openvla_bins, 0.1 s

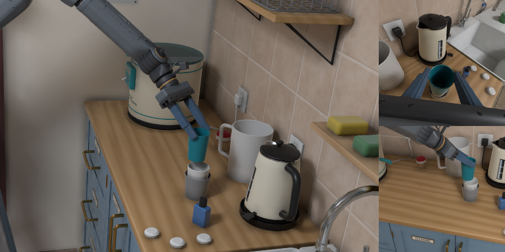R 32 18 1829, 54 83 -11, -57 27 -78, 63. Camera 948, 10 -92 -39

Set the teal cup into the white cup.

129 129 127 128 128 128 118
